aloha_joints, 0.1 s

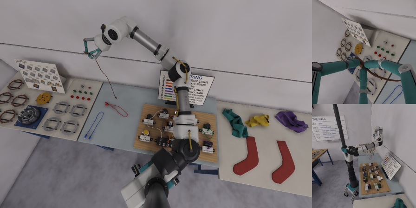R joints 108 38 -79 65 -78 63 -9, 773 -85 569, 62 50 -60, -47 -38 -80, 9, tips 0 -16 200, 7 3 199, -8 3 199. Torso joints 447. Base. Camera 34 -46 1101, 38 -27 -89, -59 -81 0
[1.881, 0.655, -1.382, 1.141, -1.368, 1.096, -0.155, 0.05, 0.000, -0.016, 0.200, 0.007, 0.003, 0.199, -0.008, 0.003, 0.199, 0.447, 0.000, 0.000, 0.000]

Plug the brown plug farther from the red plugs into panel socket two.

[1.887, 0.658, -1.379, 1.217, -1.354, 1.131, -0.131, 0.00, 0.000, -0.016, 0.200, 0.002, 0.002, 0.197, -0.002, 0.003, 0.197, 0.447, 0.000, 0.000, 0.000]
